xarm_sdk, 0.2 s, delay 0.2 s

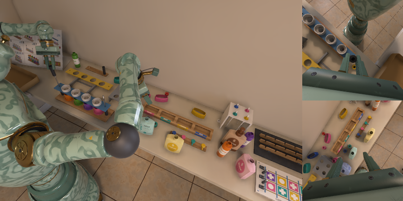R 505 -326 333, 35 -21 -91, -50 -87 0, 63. L 352 287 244, -32 -32 -89, -71 71 0, 19. Base. Camera 80 -655 902, 55 39 -74, 65 -76 8
right.set_servo_cartesian([505.0, -325.7, 333.2, 179.9, -24.0, -30.0])
right.set_gripper_position(487)
left.set_servo_cartesian([351.6, 287.0, 244.3, 179.7, -26.9, -134.8])
left.set_gripper_position(146)
base.move(0.0, 0.0, 0.0)

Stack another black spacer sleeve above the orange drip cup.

right.set_servo_cartesian([504.8, -325.7, 333.2, 179.9, -24.0, -30.0])
left.set_servo_cartesian([354.4, 284.2, 237.2, 178.5, -26.9, -134.3])
left.set_gripper_position(100)
base.move(0.0, -0.1, 0.0)
